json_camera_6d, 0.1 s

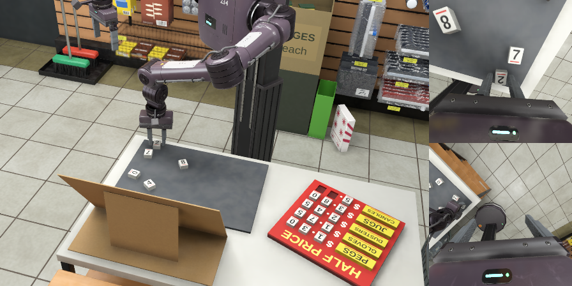R -372 -353 1636, -5 78 62, -63 -50 59, 110. L -203 -5 1691, -4 78 62, -100 -5 -1, 35. Base. Camera 1084, 5 -78 -62
{"right": {"position": [-0.372, -0.353, 1.636], "rotation": [-0.772, 0.366, -0.520, -0.634, -0.502, 0.588], "gripper": 0.110}, "left": {"position": [-0.203, -0.005, 1.691], "rotation": [-0.021, 0.618, -0.786, -0.999, -0.047, -0.010], "gripper": 0.035}, "base": [0.000, 0.000, 0.000]}

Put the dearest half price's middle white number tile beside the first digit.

{"right": {"position": [-0.372, -0.353, 1.636], "rotation": [-0.772, 0.365, -0.520, -0.634, -0.502, 0.588], "gripper": 0.110}, "left": {"position": [-0.203, -0.004, 1.692], "rotation": [-0.021, 0.613, -0.790, -0.999, -0.051, -0.013], "gripper": 0.018}, "base": [0.000, 0.000, 0.000]}
